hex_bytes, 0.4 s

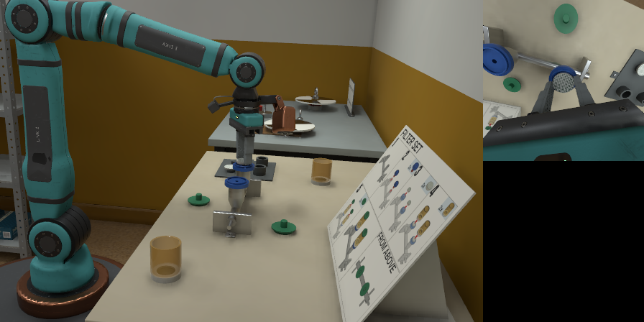R 21 364 1197, 0 100 0, -39 0 92, 40. Camera 1273, 1 30 95, 100 -4 0

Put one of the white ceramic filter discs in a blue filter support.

8047FB81D800800800AED
